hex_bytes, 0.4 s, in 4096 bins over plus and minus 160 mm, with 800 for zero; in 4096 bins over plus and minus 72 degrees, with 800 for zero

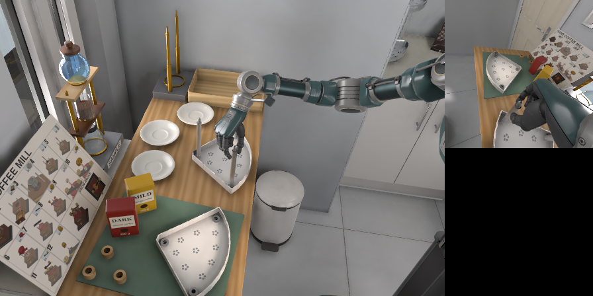R 78 826 857, 17 96 -20, -77 0 -64, 12, tips 15 27 124, 15 65 126, 7 43 74, -10 41 66, -21 39 59. Base. Camera 993, 4 69 73, 100 -5 0

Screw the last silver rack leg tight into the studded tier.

80A7F57F083480B72AE14800800800800800800800800800800800800800800800800800800
